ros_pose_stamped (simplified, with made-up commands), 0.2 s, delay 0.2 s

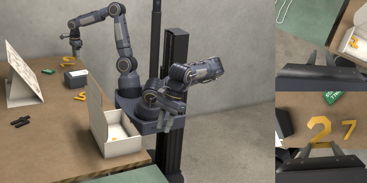R 314 -513 112, 0 -1 -100, 13 -99 1, 67. L 205 604 181, 32 12 -94, 34 -94 0, 30. Base. Camera 708 1549 844, -34 -83 -43, -93 37 2
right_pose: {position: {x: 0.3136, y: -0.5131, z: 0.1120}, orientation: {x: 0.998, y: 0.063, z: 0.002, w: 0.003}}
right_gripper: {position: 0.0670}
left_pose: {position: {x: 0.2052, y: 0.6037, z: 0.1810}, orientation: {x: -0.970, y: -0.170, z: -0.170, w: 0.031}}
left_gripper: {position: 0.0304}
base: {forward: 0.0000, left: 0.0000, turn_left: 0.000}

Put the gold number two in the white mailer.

right_pose: {position: {x: 0.3135, y: -0.5131, z: 0.1231}, orientation: {x: 0.998, y: 0.063, z: 0.001, w: 0.002}}
right_gripper: {position: 0.0573}
left_pose: {position: {x: 0.2053, y: 0.6036, z: 0.1811}, orientation: {x: -0.970, y: -0.170, z: -0.170, w: 0.031}}
base: {forward: -0.0002, left: 0.0001, turn_left: 0.000}
